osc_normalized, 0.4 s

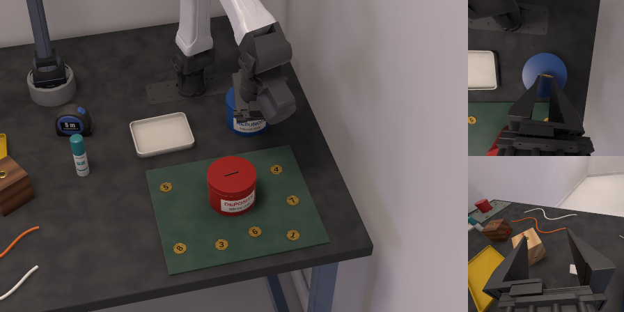R 301 -379 119, 77 60 -22, 61 -79 -3, 75. L 205 394 100, -42 5 -90, 13 99 -1, 23. Camera 1356 94 1136, -68 16 -72, 23 97 0

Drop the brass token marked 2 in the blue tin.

[0.000, 0.000, 0.000, 0.000, 0.000, 0.000, -1.00, 0.006, 0.001, -0.010, -0.003, 0.013, 0.001, 0.42]
